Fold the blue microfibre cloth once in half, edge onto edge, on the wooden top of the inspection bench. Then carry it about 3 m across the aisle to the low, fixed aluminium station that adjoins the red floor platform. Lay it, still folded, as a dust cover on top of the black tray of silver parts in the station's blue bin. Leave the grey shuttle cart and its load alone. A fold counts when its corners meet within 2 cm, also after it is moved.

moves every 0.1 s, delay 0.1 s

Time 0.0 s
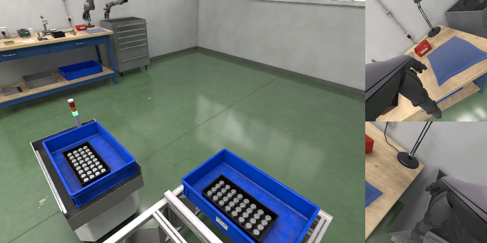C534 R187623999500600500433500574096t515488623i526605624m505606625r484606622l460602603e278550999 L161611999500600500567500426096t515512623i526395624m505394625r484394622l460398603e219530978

hold
B497505500
B490515499
B482527498
B479532498
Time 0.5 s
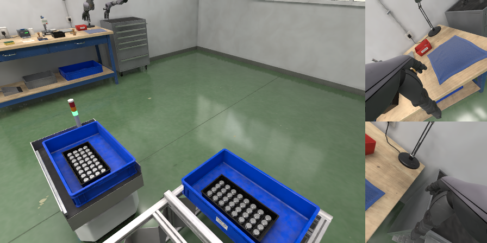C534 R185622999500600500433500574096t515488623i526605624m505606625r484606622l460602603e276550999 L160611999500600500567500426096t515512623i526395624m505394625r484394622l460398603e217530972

B481529499
B490516500
B497509499
B500513498
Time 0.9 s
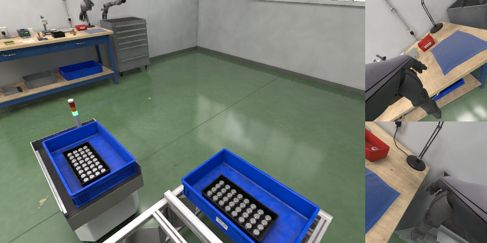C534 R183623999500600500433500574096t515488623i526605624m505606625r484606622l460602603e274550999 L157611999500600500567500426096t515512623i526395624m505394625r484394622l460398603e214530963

B500525497
B499538496
B498548494
B497556493
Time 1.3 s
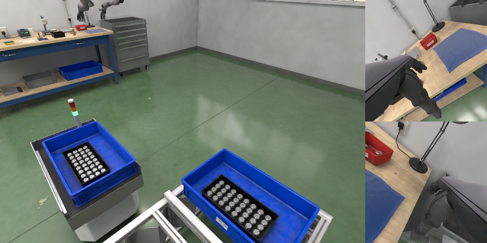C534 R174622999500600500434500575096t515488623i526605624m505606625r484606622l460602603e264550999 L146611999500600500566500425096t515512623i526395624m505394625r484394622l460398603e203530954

B496563493
B496566493
B496568492
B497566492
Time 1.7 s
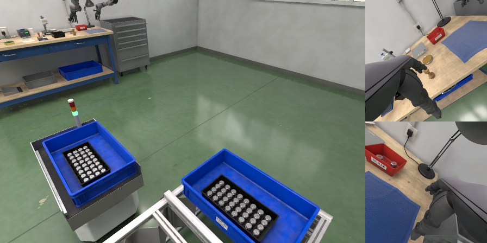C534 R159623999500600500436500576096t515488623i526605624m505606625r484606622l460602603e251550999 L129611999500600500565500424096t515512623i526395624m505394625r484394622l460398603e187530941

B497561493
B497557493
B498548494
B498539495
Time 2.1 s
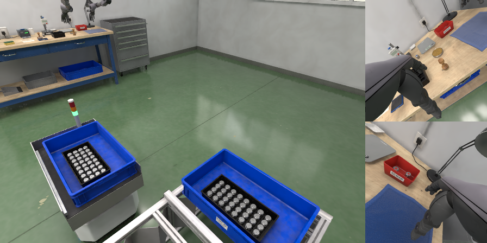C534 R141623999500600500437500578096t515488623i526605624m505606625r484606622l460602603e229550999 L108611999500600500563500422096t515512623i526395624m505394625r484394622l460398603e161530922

B499528497
B499516498
hold
hold
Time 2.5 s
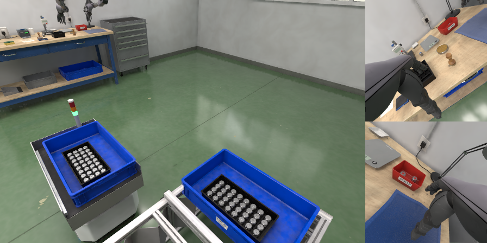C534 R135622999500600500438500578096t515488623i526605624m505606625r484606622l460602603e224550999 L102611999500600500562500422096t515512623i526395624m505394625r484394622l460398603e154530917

hold
hold
hold
hold
R506502507502502500500t500503501i500497501m500497500r500497500l500498501 L501500505t500497501i500503501m500503500r500503500l500502501
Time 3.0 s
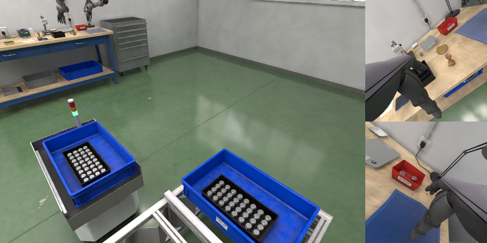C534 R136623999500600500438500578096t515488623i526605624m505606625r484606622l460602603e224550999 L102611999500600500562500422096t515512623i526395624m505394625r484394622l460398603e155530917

R513505516504504500500t500506501i499494501m500493500r501494500l501495502 L503499510500501499500t500494501i499506501m500507500r501507500l501505502
R521508524506506501500t500509501i499491501m500490500r501491500l501493503 L506499517t500491501i499509501m500510500r501509500l501507503
R524509528508508502500t500511501i499490500m500489500r501490500l501494503 L506499520501501499500t500489500i499510500m500511500r501510500l501506503
R531510534510509502500t500511500i499490500m500489500r501489500l501495503 L507499524501501498500t500489500i499510500m500511500r501511500l501505503
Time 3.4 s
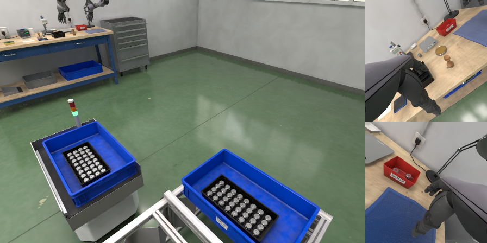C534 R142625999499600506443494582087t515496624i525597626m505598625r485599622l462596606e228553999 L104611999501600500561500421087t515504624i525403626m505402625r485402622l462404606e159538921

R534508537512509502500t500511500i499490500m500489500r501489500l501493503 L507499526501501498500t500489500i499510500m500511500r501511500l501507503
R537506536513509503500t500504500i500500499m500499500r501494500l502493502 L508499527501502498500t500494500i499509500m500505500r501510500l502507502
R540505534513509503500t500510500i500494500m500497500r501494500l502492501 L508499527501502498500t500494500i500504500m500505500r500505500l502508501
R539502531514507504500t500501500i500499500r500499500l501497501 L508500527500501498500t500499500i500499500m500501500r500503500
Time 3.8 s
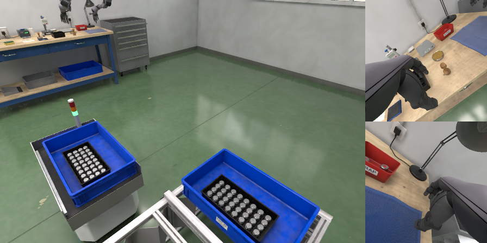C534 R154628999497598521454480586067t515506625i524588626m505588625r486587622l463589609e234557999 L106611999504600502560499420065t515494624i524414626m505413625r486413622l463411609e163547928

R536499528515506505500t500503500i500495500m500495500r500497500l501497500 L508500527500501498500t500491500i500502500m500503500
R531499518515504508500t500503500m500499500 L508500526501502498500t500499500i500501500m500501500l500501500
R524499509515502510500t501518498i499491499m500496499 L507500526501502498500t500495500i500502500m500502500
R518500501514498511500t500499500i500499500m500499500 L507501527501501498500t500502500i500501500
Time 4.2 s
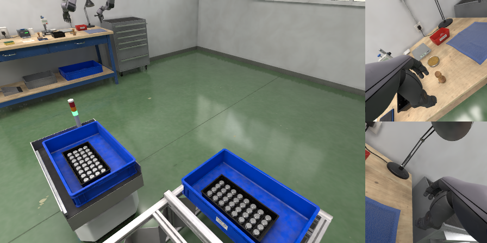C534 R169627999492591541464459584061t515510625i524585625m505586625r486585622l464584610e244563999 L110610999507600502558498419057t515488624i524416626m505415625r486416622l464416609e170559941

R514499498512494512500t500496500m500498500 L508501528501501498500
R508500492509490511500 L508501527501502498500
R500502485506487510500i500501500 L508501527500502498500
R491503478502484508500 L507502527500501498500
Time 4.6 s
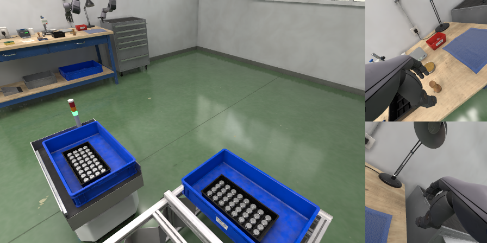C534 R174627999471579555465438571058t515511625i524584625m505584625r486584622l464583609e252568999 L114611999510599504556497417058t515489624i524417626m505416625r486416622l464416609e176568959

R485503475499483505500 L507502527501501498500
R484503474499483504500 L508502525501501498500
R483500475499483505500 L507502525501502498500
R483499475499483505500 L507503525500502498500
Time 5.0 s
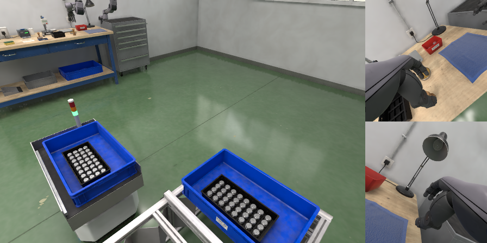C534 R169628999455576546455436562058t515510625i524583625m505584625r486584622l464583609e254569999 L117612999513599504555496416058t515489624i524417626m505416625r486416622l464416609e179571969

R483498474499483504500 L507504526501501498500
R487498477499482503500 L508505526501501498500
R493499482498482503500 L508505525501501498500
R503501492497482500500 L508506526500502498500
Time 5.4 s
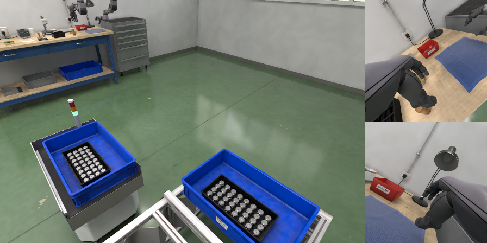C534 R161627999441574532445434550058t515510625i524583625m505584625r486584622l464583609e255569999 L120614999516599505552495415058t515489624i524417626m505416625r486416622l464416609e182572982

R510504499496483496500 L508507527500502498500
R513505503493486493500 L507507527501501498500
R512506504490489490500 L507508526501501498500
R511506504488493488500 L507509524501501498500
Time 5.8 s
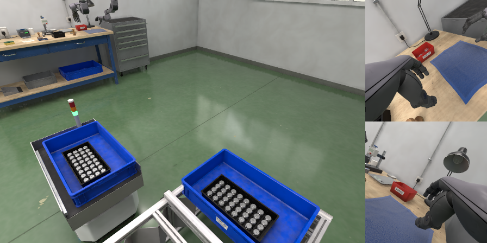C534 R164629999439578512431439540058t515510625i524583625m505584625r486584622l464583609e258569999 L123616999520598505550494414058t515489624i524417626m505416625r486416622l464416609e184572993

R510506504488496487500 L507510525501501498500
R510505503488499486500 L507512524501501498500
R509505503488501486500 L507513523500502498500
R508505502488503486500 L506514522500502498500
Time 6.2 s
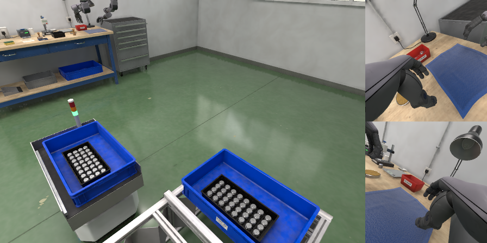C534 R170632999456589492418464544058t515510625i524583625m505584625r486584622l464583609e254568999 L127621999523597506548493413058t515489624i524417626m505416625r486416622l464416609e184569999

R508505502489505485500 L506516522501501498500
R507504501490506485500 L506518521501501498500
R507504501491507486500 L506518519501501498500
R507503501492507487500 L504518516501501498500
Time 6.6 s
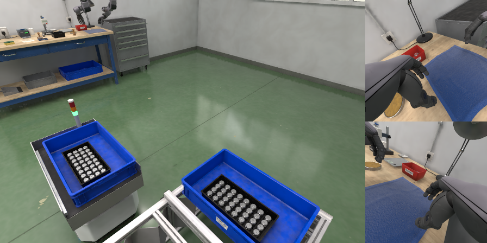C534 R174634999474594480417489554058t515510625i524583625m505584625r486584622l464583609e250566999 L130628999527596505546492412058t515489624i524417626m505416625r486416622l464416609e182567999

R506503500494507489500 L503517513501501498500
R504503499496505491500 L502514509
R503502499497504494500 L502510505
R502501500498502496500 L502505503500500500500
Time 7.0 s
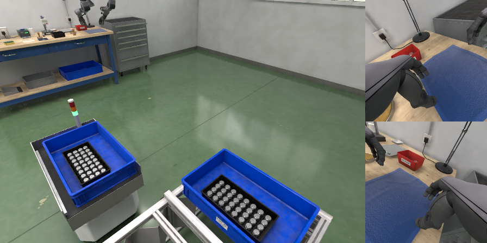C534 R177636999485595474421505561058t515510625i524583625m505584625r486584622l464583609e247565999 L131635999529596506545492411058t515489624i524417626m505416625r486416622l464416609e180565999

L501502501
R499500500500500500500
hold
hold
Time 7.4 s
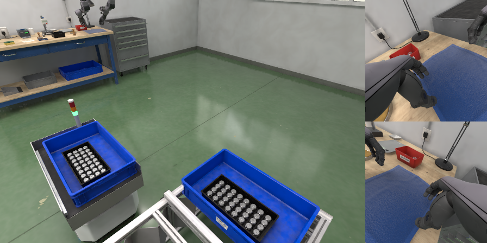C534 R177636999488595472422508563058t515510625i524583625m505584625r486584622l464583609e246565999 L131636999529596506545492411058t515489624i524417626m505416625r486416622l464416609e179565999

R499506501502500500500 L499506501500500501500
R498515503504501500500 L498514503501500503500
R496522503506501501500 L497522505502499506500
R496526503508501501500 L498527505503499507500
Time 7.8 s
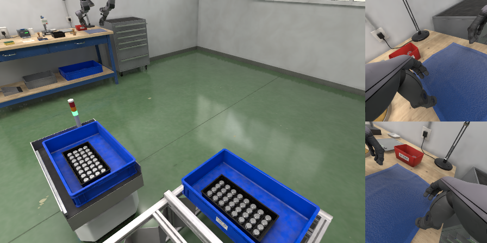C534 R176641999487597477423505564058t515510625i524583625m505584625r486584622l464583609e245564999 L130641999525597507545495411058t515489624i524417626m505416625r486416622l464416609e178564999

R497527502508502501500 L499527504503499507500
R498524501507502500500 L499522502502499506500
R499519501506501500500 L501519501501499505500
R499514500504501500500 L501514501501499504500
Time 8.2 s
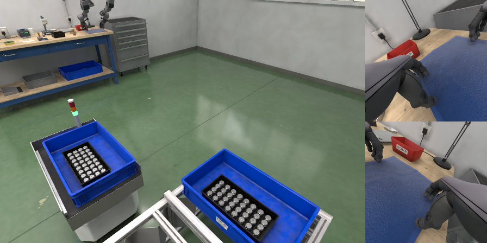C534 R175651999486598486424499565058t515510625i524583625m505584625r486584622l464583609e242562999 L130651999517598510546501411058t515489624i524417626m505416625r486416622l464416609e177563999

R500509500 L500509500
R500505500501500500500 L500506499
R500503500 L499503500
R501503499 L500503500
